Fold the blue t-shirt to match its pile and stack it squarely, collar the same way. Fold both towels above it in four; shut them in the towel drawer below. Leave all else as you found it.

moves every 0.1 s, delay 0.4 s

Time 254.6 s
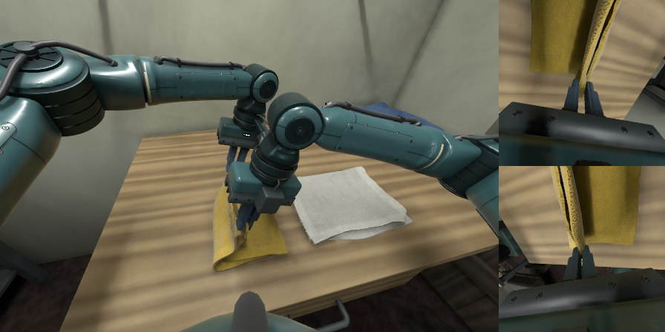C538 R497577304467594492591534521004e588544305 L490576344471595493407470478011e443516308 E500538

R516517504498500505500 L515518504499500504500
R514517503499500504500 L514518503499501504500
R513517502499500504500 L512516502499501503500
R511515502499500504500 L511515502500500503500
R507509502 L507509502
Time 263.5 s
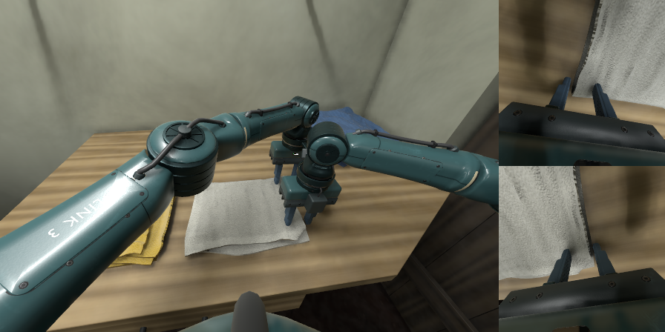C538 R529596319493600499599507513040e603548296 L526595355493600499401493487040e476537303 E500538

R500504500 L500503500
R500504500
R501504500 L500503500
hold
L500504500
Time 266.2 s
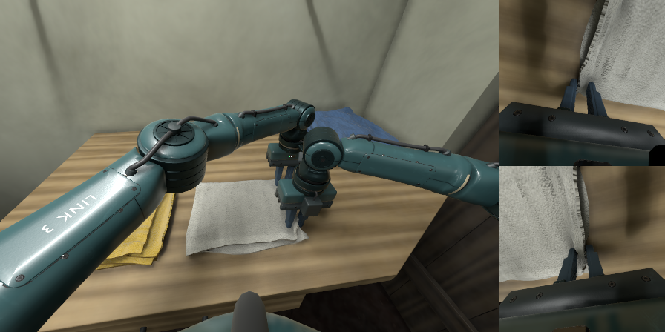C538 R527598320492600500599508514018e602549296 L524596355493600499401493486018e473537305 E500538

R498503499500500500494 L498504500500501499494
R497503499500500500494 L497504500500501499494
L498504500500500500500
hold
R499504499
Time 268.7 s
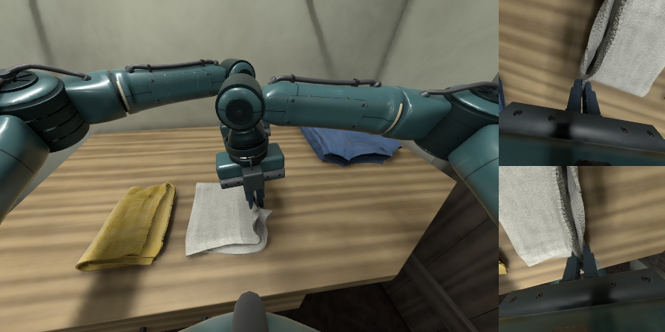C538 R502575316513599501598487513007e571527309 L500574351517599502402517487005e430523309 E500538

hold
R500501499 L499500502
hold
hold
hold
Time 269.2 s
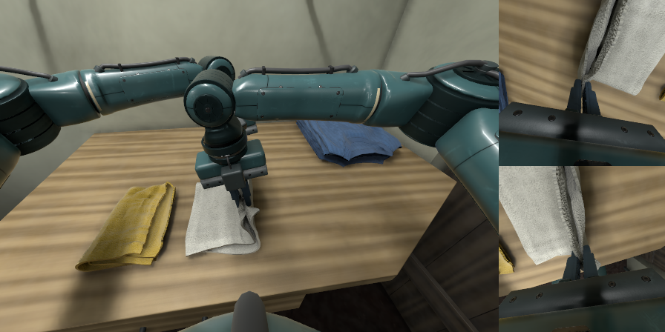C538 R497573315517599502598483513007e562520309 L495572351522598503403522487005e421523307 E500538

hold
R491500499500500497500 L490498500501500497500
R482500498500499494500e471490498 L480498499502500494500
R476504497500499493500e464487496 L474501498502500492500
R476508496501500494500e465491495 L476506498501500492500
R477512496501500495500 L477511498501500492500
R478514496500500495500 L477514498501500493500
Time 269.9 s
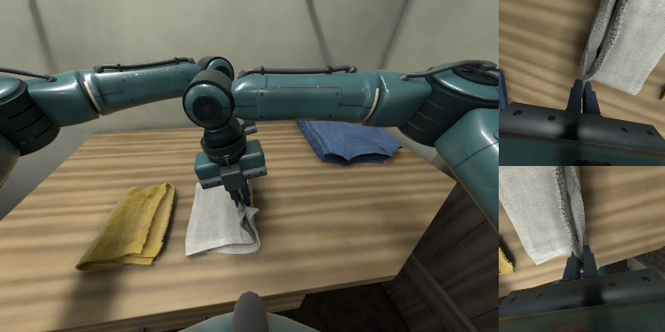C538 R495573315518598503597482513007e559520309 L494572351523597503404523487005e419523306 E500538

R479516496500500494500 L478516498502500493500
R480518497500500495500 L480517498502500494500
R480519497501500496500 L481518497501500494500
R482519498501500496500 L482518497501500495500
R483518498501500496500 L484518498501500495500e483510487
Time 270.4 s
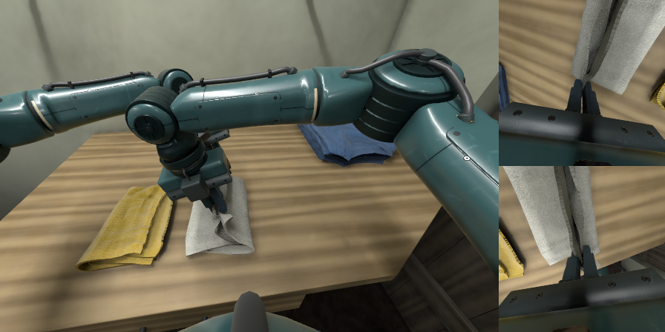C538 R483577314529596504595471513007e542518307 L481576349536593505408536487005e403529300 E500538

R485517498500499496500 L485517498500500495500
R487516498500499497500 L487517498500500496500
R489515498500500498500e486526498 L489516498500500496500
R493510499e494526501 L494510499
R498504499500500499500e499515501
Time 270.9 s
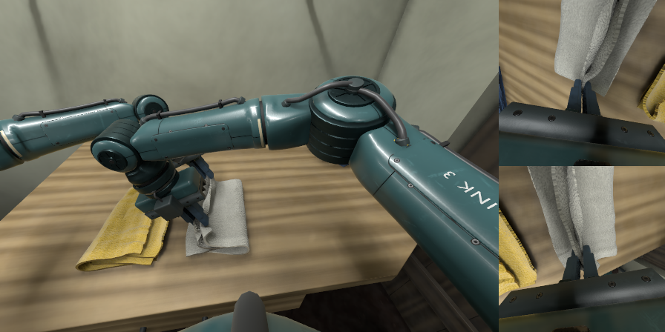C538 R473587312537593505592463513007e527524304 L472585348545589507412546488004e392536293 E500538

R500500500e499501499
Re500498499
hold
hold
hold
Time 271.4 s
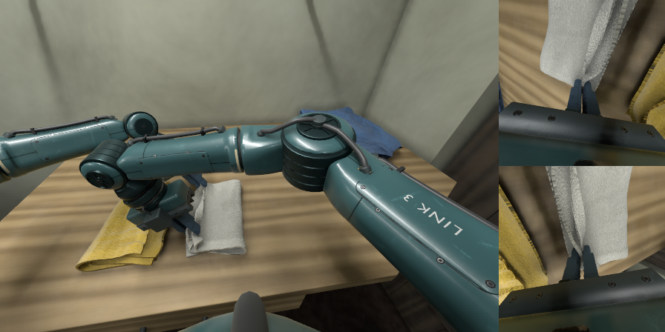C538 R469593312541591505590459513007e520534302 L467591347550587506414550488004e388540290 E500538

R501500500500500500505 L501500501501500500510
R503499500500500500509 L502499501501500500511
R503499500 L504498500
R503499501500500500508 L504498500500500500509
R503499501 L504498500
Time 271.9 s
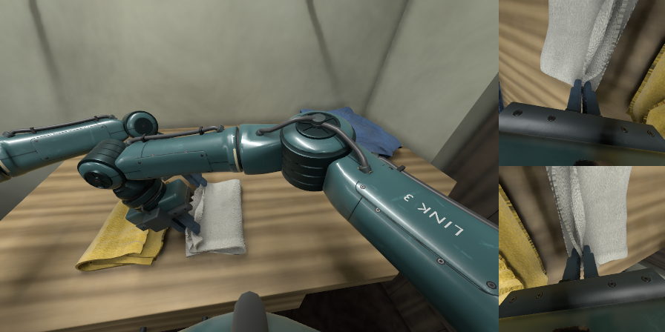C538 R469593312541591505590459513007e520533302 L467591347550587506414550488004e388540290 E500538

R502498500500500501500 L502498501
R499499498500500504500 L499499500499500505500
R495501497500500506500 L495500499498499510500
R493502497499501508500 L493501499498499513500
R492501496499501508500 L491501499499500513500
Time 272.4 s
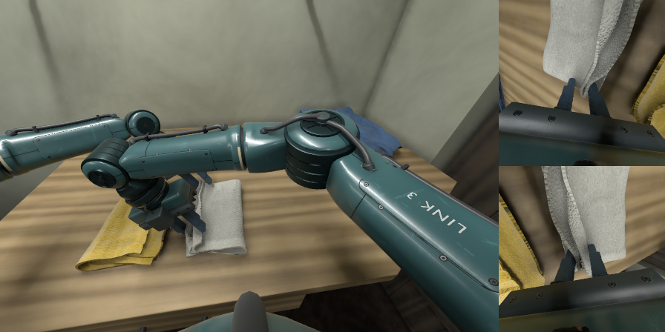C538 R470592312541591505590459513024e522533303 L469590348549587507414550489024e388540290 E500538

R493500496499500508500 L492501500499500513500
R492501495499500508500 L492501499498500512500
R491501494499500509500 L490500499498500511500e509488506
R489500492499500510500 L488500498498500511500
R488500490498500511500 L487499498499500511500
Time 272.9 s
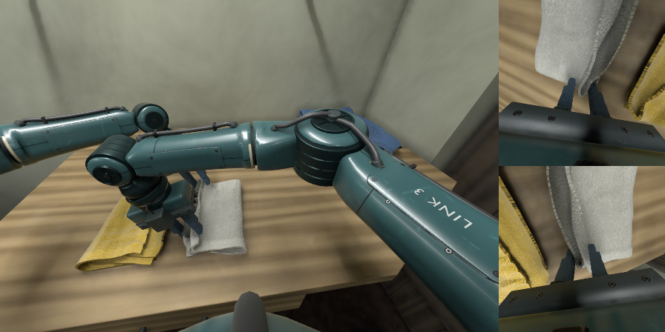C538 R468592310531595504594469513024e525533305 L466590347535594506407535487024e392536293 E500538

R489498491498500511500 L487498498499500511500
R491487493499500509500 L490487499499500509500
R493476494499500507500 L493476499499500507500
R494470495499500506500 L494469499499500506500
R495471496499500505500 L495471499499500505500
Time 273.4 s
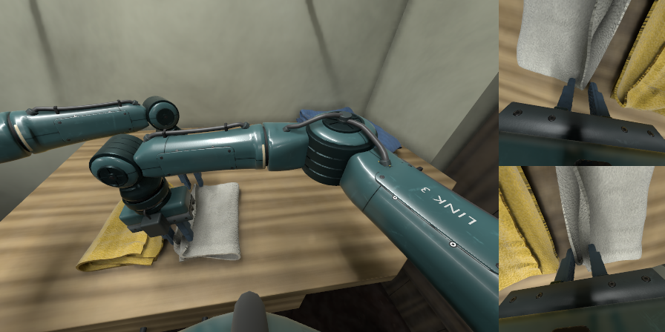C538 R463593307514599502598486513024e529535307 L461591347514599503402515486024e396531296 E500538

R497482497 L497481500499500503500
R499493499500500501500 L499493500
hold
hold
hold
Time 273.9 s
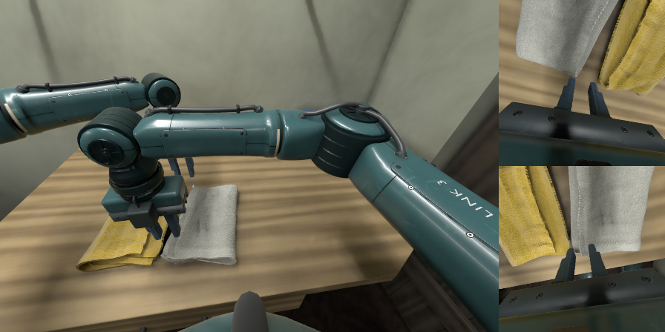C538 R459581304501600501599499513024e533531307 L457579346501600501401501486024e398525297 E500538

hold
B498501501
B491504502
B481508504
B470512507
R500500499 B460515509
B452518511
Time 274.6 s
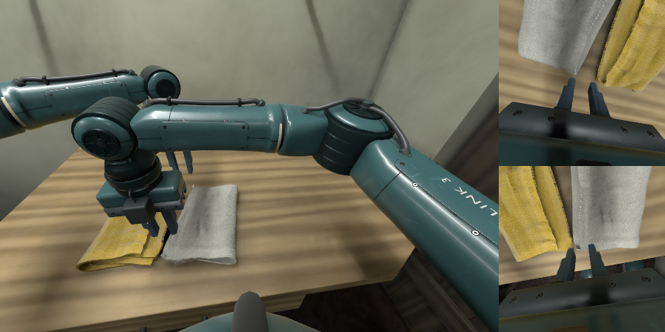C538 R459580304500600501599500513024e533531307 L456578346500600501401500486024e399524297 E500538

B446521512
B441523513
B438524514
B436524515
B436524515
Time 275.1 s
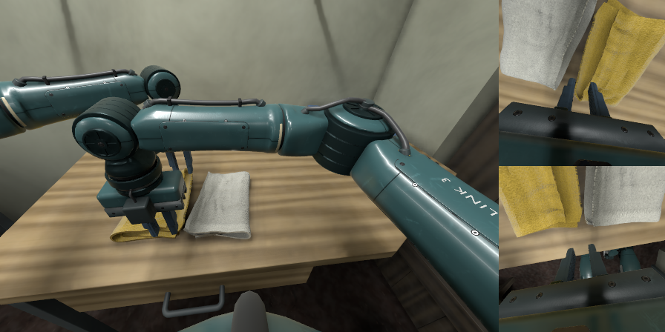C538 R459580304500600500599500513024e533531307 L456578346500600500401500486024e399524297 E500538

B438524514
B442523513
B447520512
B453518511
B461515509
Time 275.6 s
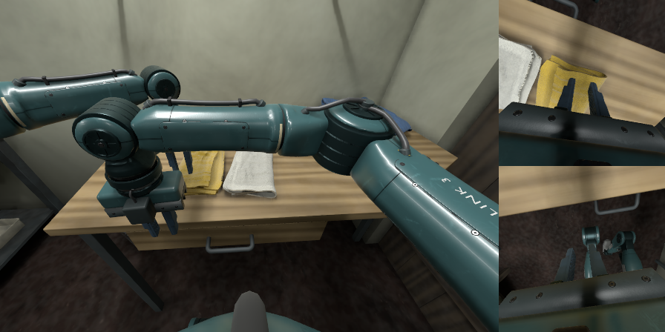C538 R459580304500600501599500513024e533531307 L456578346500600501401500486024e399524297 E500538

B471511507
B481507504
B491503502
hold
hold
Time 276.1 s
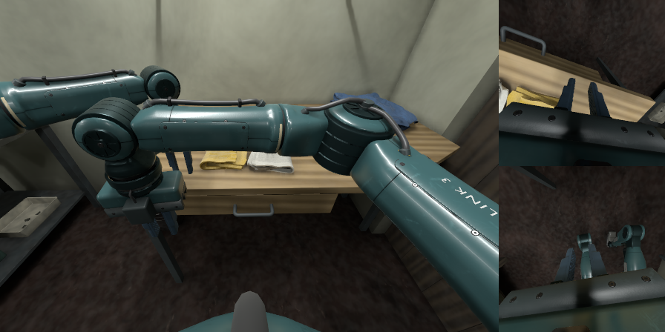C538 R459580304500600501599500513024e533531308 L456577346500600501401500486024e399524297 E500538

hold
hold
R509505507502493498500 L504500505501493499503
R518511514504486496500 L508500510502486499505
R522513517505483495500 L510500513502482499500
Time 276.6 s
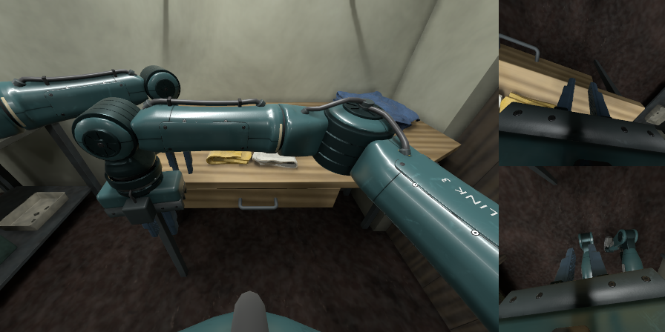C538 R459580304500600501599500513024e533531307 L456578346500600501401500486024e399524297 E500538

R522513517506482495500 L509500513502482498503
R521513517506482495500 L509500512502482498500
R521513517505483495503 L509500512502482498503
R521512517505483496500 L509499513503482498500
R521512517505483496500 L509499513503483498500e510497505
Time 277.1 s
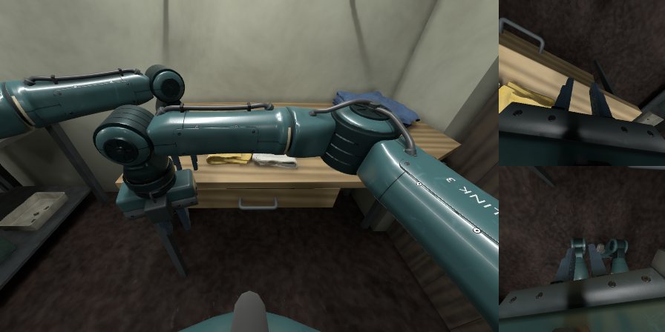C538 R465583308504600506596495529024e537531309 L459577349501600503405502470029e401524298 E500538

R521513517505483495500 L509499513502483499500e512495505
R521513517505483495500 L509500512502483499505
R520512517505482495500 L509500512502482498500
R520512517505482495500 L509500512503482498503
R521513517506483495500 L509499513503482498500
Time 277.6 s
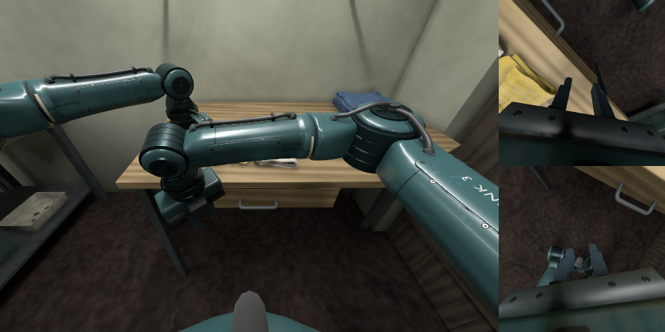C538 R476590317508598518581483556027e546532310 L464577356504600507420507441035e406524301 E500538

R521513517506483496500e520498500 L509500513502483498503
R520512517505483496500 L509500513502483498500
R520512517505483495503 L509500512502483499503
R520512517505483495500 L508500512502482499500
R519512517505483495500 L508500512503482498500
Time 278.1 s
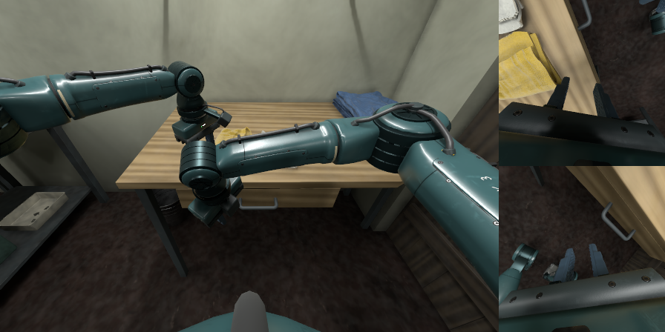C538 R487597326510595530557470576027e555533311 L468577363504599513443512419043e412523304 E500538

R519512517505483496500 L508500513503482498500e513498503
R519512516505483496500 L509499512502483498505e517495504
R520512517506483495500 L509499512502483499500e517498504
R518511515505484495500 L508499512502484499500e515501503
R512508509503490497500 L505500507501489499500e510501502
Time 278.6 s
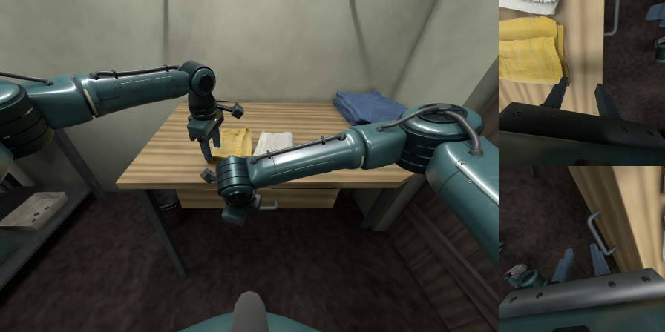C538 R498604335506591541528459587030e566533311 L473577369502598517472517405049e419524306 E500538

L502500503
R500500500
R499499501500500500500
hold
hold
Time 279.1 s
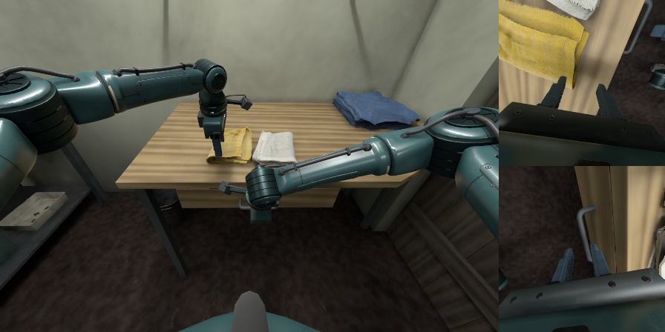C538 R507609343500587550500450587030e576534309 L477577375500598520500520402054e427523308 E500538

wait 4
R500500501
hold
hold
hold
R501501500
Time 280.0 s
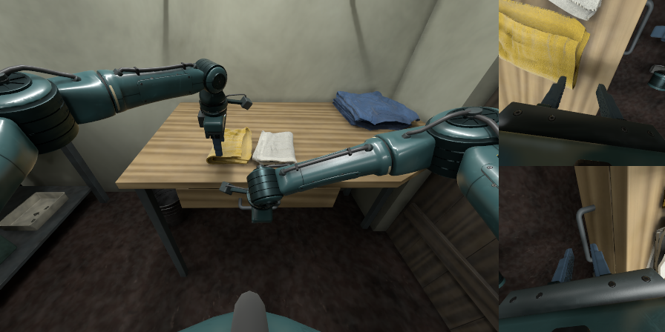C538 R507609343500587550499450587030e576534309 L477576375500598520501520402054e427523308 E500538

R501503501
R501505503
R500505503
R500505503
R500505503
R500506503
